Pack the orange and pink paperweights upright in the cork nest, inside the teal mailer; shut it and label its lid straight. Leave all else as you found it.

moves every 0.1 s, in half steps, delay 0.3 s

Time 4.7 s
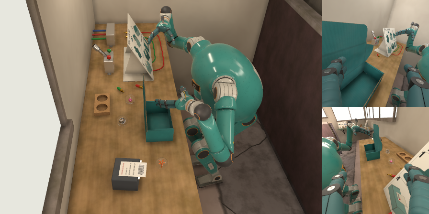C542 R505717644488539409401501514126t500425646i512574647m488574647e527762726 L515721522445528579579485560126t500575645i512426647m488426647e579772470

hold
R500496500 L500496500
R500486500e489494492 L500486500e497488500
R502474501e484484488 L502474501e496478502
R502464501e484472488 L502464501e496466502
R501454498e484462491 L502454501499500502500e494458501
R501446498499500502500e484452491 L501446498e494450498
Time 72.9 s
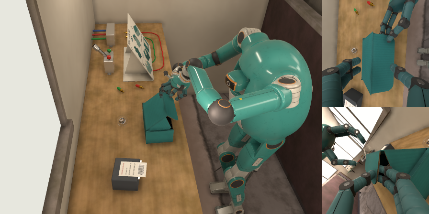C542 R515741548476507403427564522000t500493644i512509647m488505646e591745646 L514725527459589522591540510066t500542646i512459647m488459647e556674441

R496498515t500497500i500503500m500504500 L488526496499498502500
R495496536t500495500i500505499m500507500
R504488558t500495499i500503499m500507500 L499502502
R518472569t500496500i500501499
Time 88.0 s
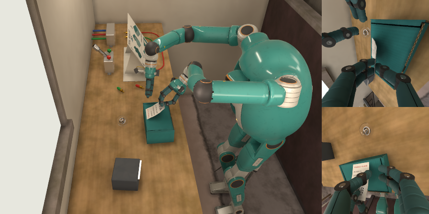C542 R488738547492593465507536593014t500484646i512515646m488514646e540694625 L507740530435568466570571509000t500506645i512493647m488493646e546679478

L500504503500498500500
R501502496500498500500 L501510506
R502506477500492500500 L504516505500498500500
R505510451500484500500 L506520502
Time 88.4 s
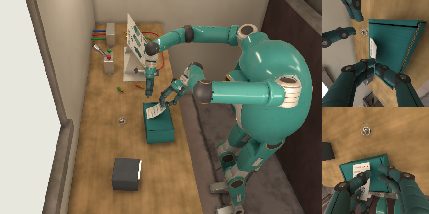C542 R488738547492593465507536593014t500484646i512515646m488514646e540694625 L507741530435568466570571509000t500506645i512493647m488493646e546680479

R507516425500476500500 L507520500
R509522412500474500500 L504518501
R511532418500480500500 L502512501
R510542437499490502500
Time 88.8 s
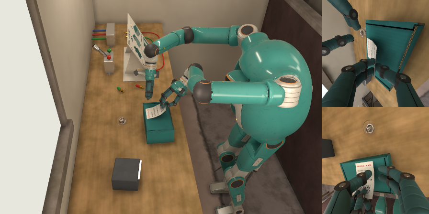C542 R488739542494593464502536593014t500484646i512515646m488514646e538694620 L508744531436568465570571510000t500506645i512493647m488493646e546682480

R507540465499496502500
R503532490
R500518500
hold
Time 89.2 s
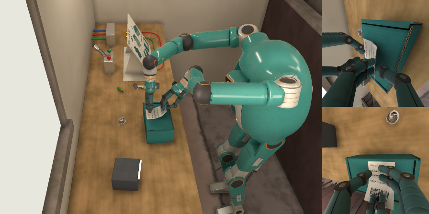C542 R490746525500593464488536593014t500484646i512515646m488514646e536697606 L509747531436568465570571510000t500506645i512493647m488493646e546683481

hold
R500506500i500501501m500502501
R500510500
Ri500502501
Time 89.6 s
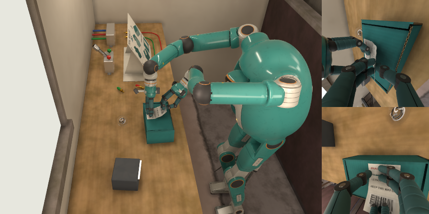C542 R491750524499593464488536592013t500484646i512514646m488514646e536699604 L509747531436568465570571510000t500506645i512493647m488493646e546683481

hold
Rm500504502
Ri500504502
Lt500494497i500507497m500506497
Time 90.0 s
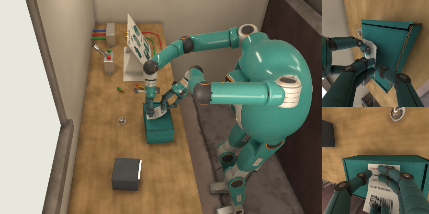C542 R490750524499593464488536592012t500484646i512513646m488513646e536699604 L509747531436568465570571510000t500506645i512493647m488493646e546683481

Ri500505502m500505502 Lt500498499i500502499m500502499
Lt500501500i500499500m500499500
Ri500505502m500506503 Lt500502500i500498500m500498500
Ri500506503 Lt500503500i500496500m500496500
